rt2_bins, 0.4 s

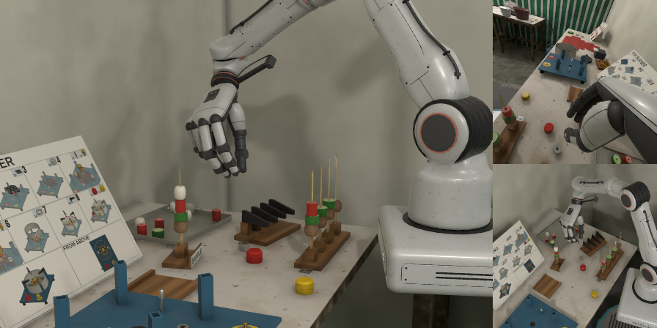R 496 -169 198, -30 14 -94, 44 90 -1, 22, tips 21 45 176, 34 88 178, 9 88 178, -14 57 94, -30 56 85. Base. Camera 278 1291 522, 13 -97 -21, -99 -13 0

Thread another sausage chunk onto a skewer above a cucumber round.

0 195 105 100 128 132 88 214 128 128 128 128 128 128 128 128 128 128 128 128 128 128 128 128 128 128
